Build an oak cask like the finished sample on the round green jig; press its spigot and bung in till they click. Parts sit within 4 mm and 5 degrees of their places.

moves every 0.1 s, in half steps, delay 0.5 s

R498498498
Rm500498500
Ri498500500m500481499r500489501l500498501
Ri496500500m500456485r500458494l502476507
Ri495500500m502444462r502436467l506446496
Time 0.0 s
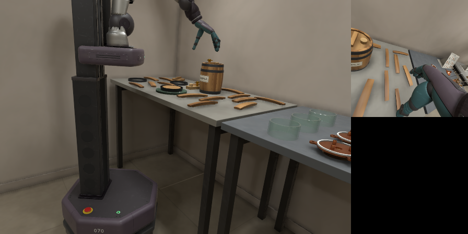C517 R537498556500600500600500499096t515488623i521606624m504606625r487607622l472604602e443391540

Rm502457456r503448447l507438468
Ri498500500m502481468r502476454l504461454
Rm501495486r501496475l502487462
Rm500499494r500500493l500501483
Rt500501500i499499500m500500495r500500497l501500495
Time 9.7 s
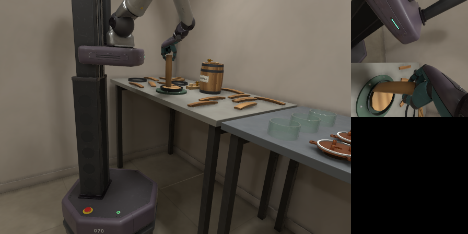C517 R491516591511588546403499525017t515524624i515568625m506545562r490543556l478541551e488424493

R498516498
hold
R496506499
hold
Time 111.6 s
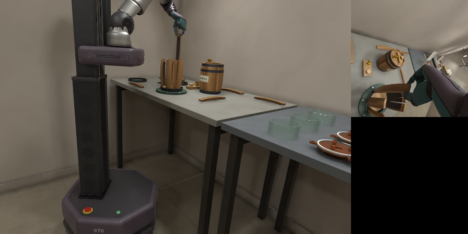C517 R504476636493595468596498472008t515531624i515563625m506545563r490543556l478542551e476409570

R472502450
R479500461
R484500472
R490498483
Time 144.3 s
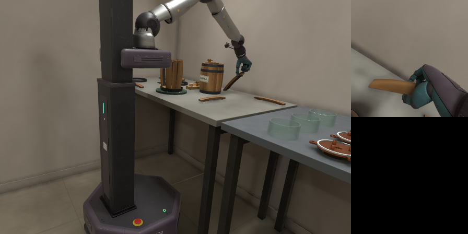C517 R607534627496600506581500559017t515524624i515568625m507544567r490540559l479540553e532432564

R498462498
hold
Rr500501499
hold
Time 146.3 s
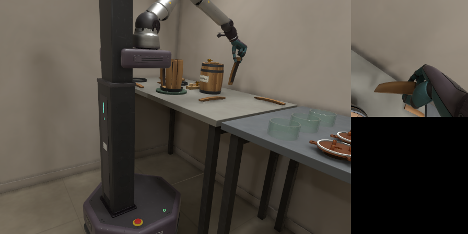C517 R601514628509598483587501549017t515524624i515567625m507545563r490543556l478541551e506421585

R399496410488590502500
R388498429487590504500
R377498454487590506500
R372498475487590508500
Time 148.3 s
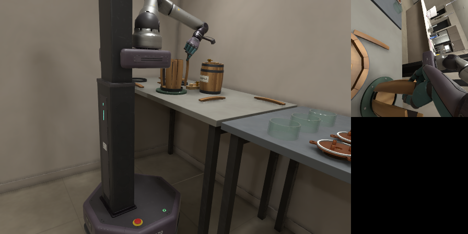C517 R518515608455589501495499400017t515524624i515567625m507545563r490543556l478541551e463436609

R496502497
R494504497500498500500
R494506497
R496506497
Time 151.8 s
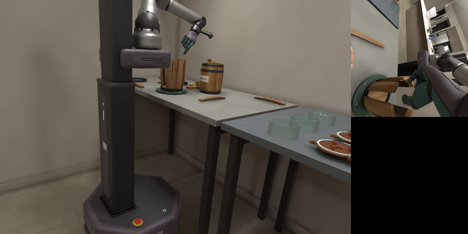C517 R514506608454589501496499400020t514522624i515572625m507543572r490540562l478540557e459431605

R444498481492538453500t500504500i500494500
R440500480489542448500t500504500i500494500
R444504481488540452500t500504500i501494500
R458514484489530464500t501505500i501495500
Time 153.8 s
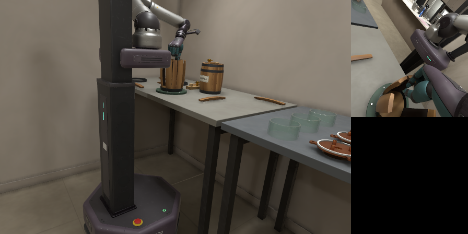C517 R503518600500600500459500409000t515538624i516556625m506543574r490540566l479539560e432438602

hold
Ri499503501
R503496496t500494500i499510501
R495482505t500484500i498523500
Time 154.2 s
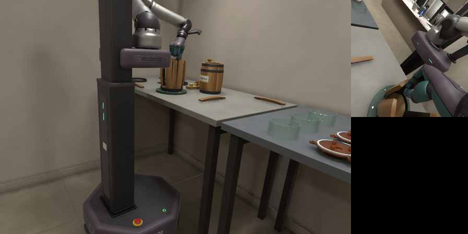C517 R504518598500600500459500409000t515538624i516554625m506543574r490540566l479539560e433437603

R490464515t500485500i498525500
R494446513500496500500i499523499
R511436506500490500500i500511499
R551448497502472502500i500497500
R592470492501452504500i500492501
R629490489501434504500i500492501e560494520
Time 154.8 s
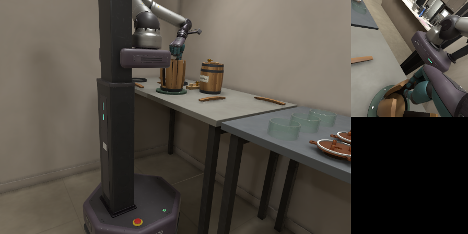C517 R504517598500600500459500409004t515532624i516559625m506543574r490540566l479539560e433437602

R649498489499422504500e568498521
R659500489499416504500e574496518
R663500487499414504500i500498500e579490512
R663502487499414504500i500499500e582486507
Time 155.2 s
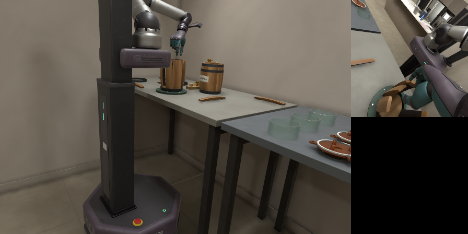C517 R507507600500600500465500406025t515522624i515580624m506543574r490540566l479539560e434432600

R663502487499412504500e587484501
R663502487498412502500e592480494
R663502487498412502500e601478485
R659508489498412502500e610476476
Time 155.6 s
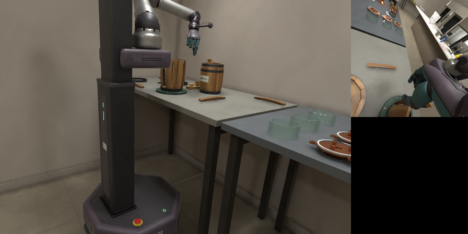C517 R531506598496600500509500400021t515522624i515573625m506543574r490540566l479539560e446430603

R657520488498412500500e620478465
R645546489496412499500e627484458
R633574489496410497500
R620600492496412497500
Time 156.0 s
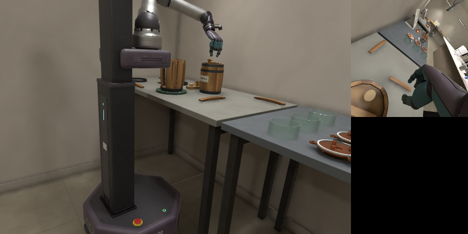C517 R561506596493600496559501419021t515522624i515572625m506543574r490540566l479539560e463427603

R610614492498412498500
R604620493496414497500
R600618493498416498500
R594616492499422496500
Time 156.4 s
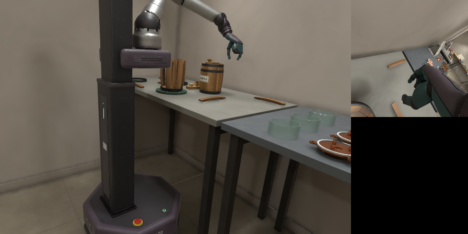C517 R589510594494599490592501461021t515522624i515572625m506543574r490540566l479539560e484423597

R586614493501432496500
R561598494503452496500
R535580496503472496500
R512550500
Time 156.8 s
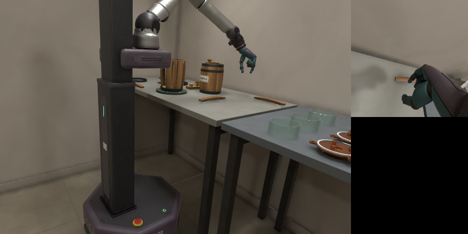C517 R610530592501599484599502515021t515522624i515572625m506543574r490540566l479539560e512425583

R500524500502496498500
R498506500
hold
hold
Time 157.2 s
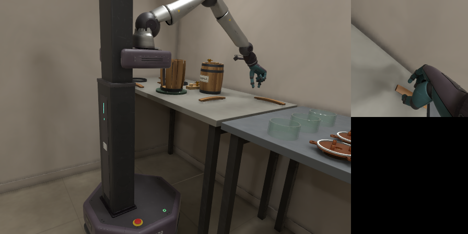C517 R625550591508598484584502554021t515522624i515572625m506543574r490540566l479539560e538438559

hold
hold
hold
R498498502
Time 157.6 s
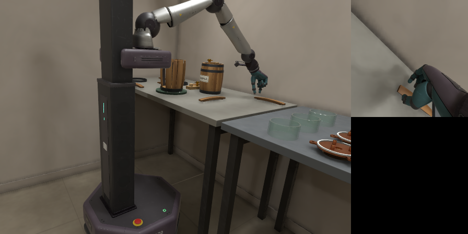C517 R627556591510598486581500559021t515522624i515572625m506543574r490540566l479539560e542444555

hold
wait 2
R496514499t500499500i500501500
R496532499
R496542499
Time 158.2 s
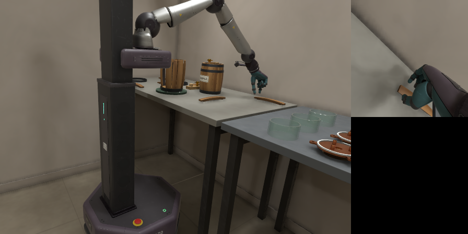C517 R627556591510598486581500559021t515522624i515572625m506543574r490540566l479539560e542444555

R498536500t500499500
R498522500
R498510500
hold
hold
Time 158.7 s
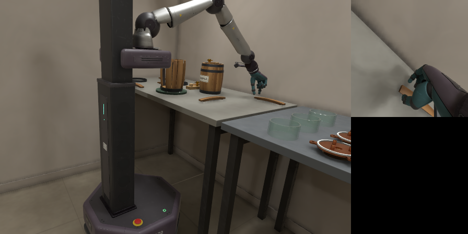C517 R627559591510598486581500559022t515521624i515573625m506543574r490540566l479539560e543446555

R498498498
hold
hold
hold
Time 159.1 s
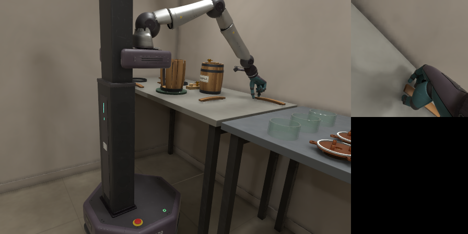C517 R627564592510598486581500559022t515521624i515573625m506543574r490540566l479539560e544449556

R498496498
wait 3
Rt500505500i500495500
R498500498
Rt500505500i500495500
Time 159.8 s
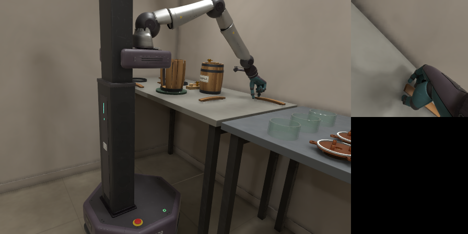C517 R627564591510598486581500559022t515521624i515573625m506543574r490540566l479539560e544449556

Rt500504500i500495500
Rt500504500i500495500
Rt500504500i500495500
Rt500504500i500494500
Rt500502499i500497499
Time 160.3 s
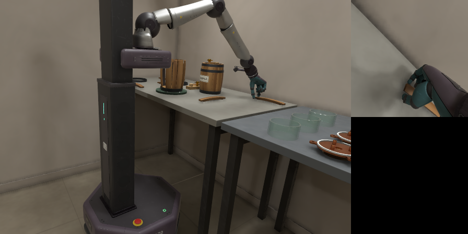C517 R627564591510598486581500559017t515525624i515569625m506543574r490540566l479539560e544449555

R500500500t501507498i501492498m500500498r500500498l500500499
Rt501512497i502488496m500500497r500500497l500500497
Rt501513496i502488496
Rt501514496i502488496m500500497r500500497
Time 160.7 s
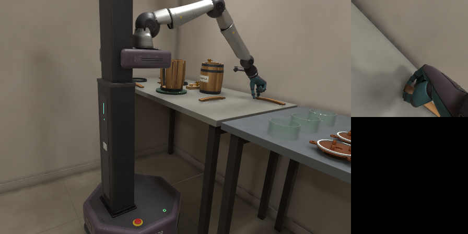C517 R627564591510598486581500559011t515528625i515565626m506543574r490540566l479539560e544449555

Rm500500497r500500497l501501498
Rm500500497l501501498
Rt501513497m500500497r500500497l501501498
Ri502487496m500500497l500500498
R498494498m500500497r500500497l500500498
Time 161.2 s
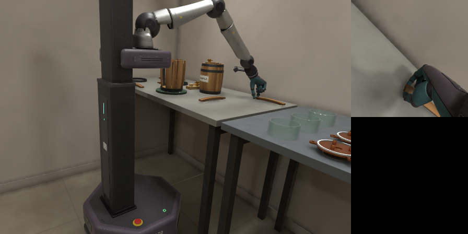C517 R627564591510598486581500559009t515529624i515563625m506543571r490540564l479539557e544450555

R498470498
R499444496m500500497r500501498l500500498
R501416496502500502500
R503402492e477440489
R508394489m500501499r499501499l500501499
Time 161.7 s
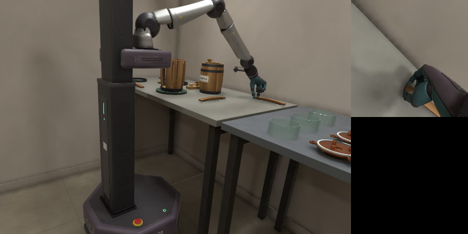C517 R627564591510598486581500559009t515529624i515563625m507544567r490540560l479541554e544450555

R508394485
R513394481502500500500
R515396476t501511497i501490497r500501499
R523404467502500502500t501507498i501493498
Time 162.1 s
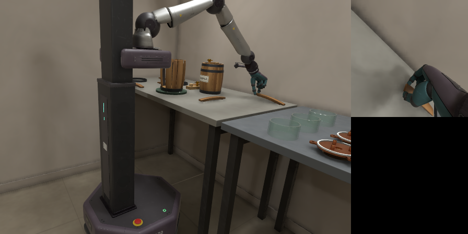C517 R627556591510599486581500559009t515529624i516563625m507544564r490541558l479540552e542444554

R525410461502500502500t500505499i500495499m500500501r500501500l500500501
R525414465502500502500i501495499m500500502r500500501
R517416476t500506499r500500502
R508424487m500500502l501499501
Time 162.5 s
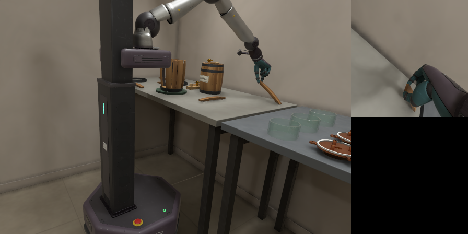C517 R629538589509599487581500559009t515530624i516563625m507545563r490542557l478541551e537433551

R501432494
R498456498t501507498i501493498
Rt501508498i501491498m500500499r500500499l500501500
Rt500505499i500494499
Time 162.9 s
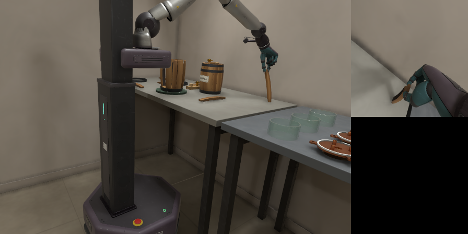C517 R633521583508599488581500559010t515529624i515563625m507544564r490543557l478541552e535427545

Rm499500500
Ri501494498m500500501r500500501l501500500
R498498498502500500500l501499501
hold
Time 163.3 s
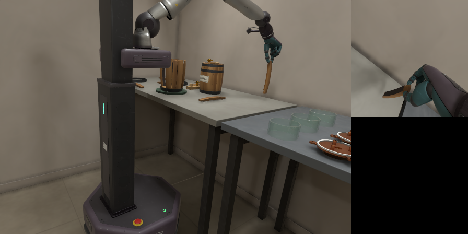C517 R634509581508599488581500559009t515530624i516563625m507544565r490542558l479541553e532423543

R484498500500496500500t501509498i501492498
R457498502500488500500t501510497m500500499r500500498l500501499
R420498508500476498500t501511497i501490497m500501498r500501498l500501498
R384496511500466498500r500501498
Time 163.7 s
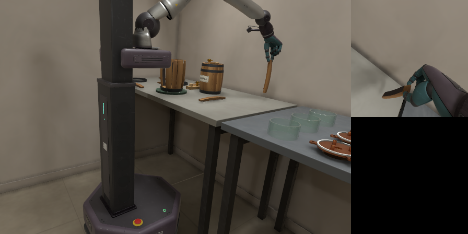C517 R634509581508599488581500559009t515529624i515563626m506544565r490542558l478542553e532423544

R357496513500458498500t501509498
R345496516500454500500t501512497i502487497r500500499
R341498515500452500500t501514496i502485496m500500499
R338498517502450500500t502517495i503484495
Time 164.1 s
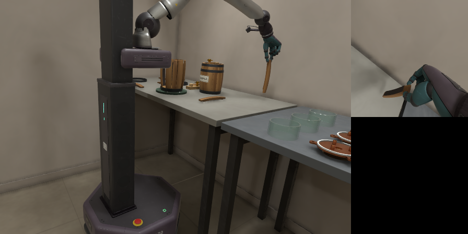C517 R632509581508599489579500561009t515530624i515563625m507544565r490542559l479541553e531421542

R338498517502450500500t502519494i503482493
R339496515502450500500t502521493i504480492
R338498517502452500500i503479492
R340498519502452500500t502522492i503480492
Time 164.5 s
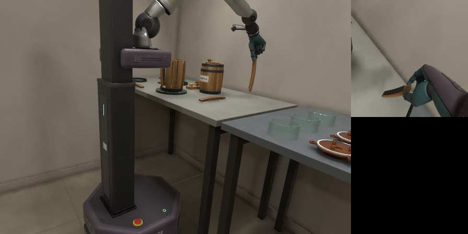C517 R609508584512599491563499578009t515530624i515562625m507545563r490543557l478542551e521410531

R341498528502450500500
R346498538502450502500
R356498556502450502500
R371498576502452502500
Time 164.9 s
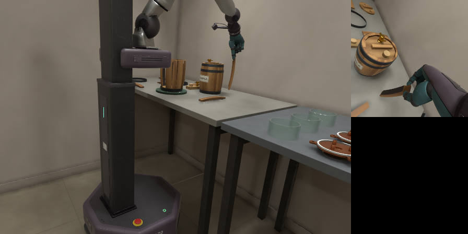C517 R581508587515599496536499593008t515530624i516561625m507545563r490543556l478542551e511404518

R393496593502454500500
R416496602502458500500
R439498599502464500500t502514496i503485495l500500499e542514562
R453498585502468502500t501512496i502487496e541516558
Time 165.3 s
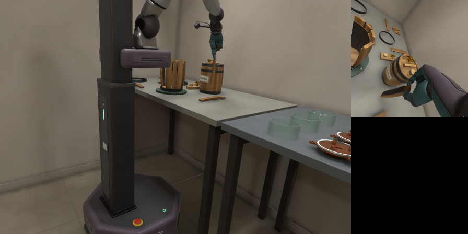C517 R552508593516599501507498600008t515531624i515562625m507545562r490543556l478542551e504402510

R456500557502476502500t501509497i501491497
R453502520502484500500
R450508493502490500500
R450510479t501510498
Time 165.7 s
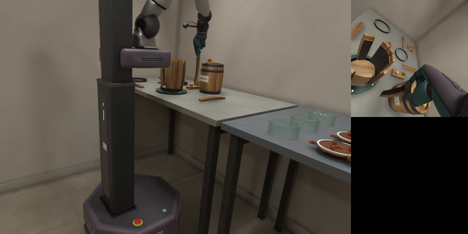C517 R532508609515599506478497598008t515531624i515562625m507545562r490543556l478542551e507403515

R458512480
R466510483
R477506489
hold
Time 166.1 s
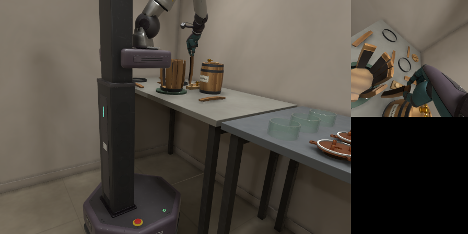C517 R524508621513599509462497593009t515530624i515562625m507545562r490543556l478542550e512405523

hold
hold
R489496494501502496500
R477496491501502494500
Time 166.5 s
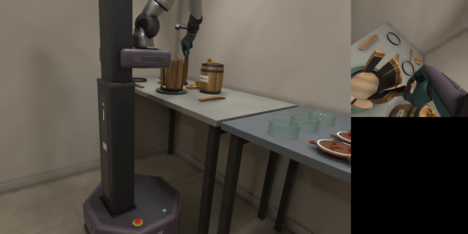C517 R516510618513599510460496592009t515530624i515562625m507545562r490543556l478542550e511404522

R472500486501502492500
R474504486501500492500
R479506489503500494500
R483506492503500494500
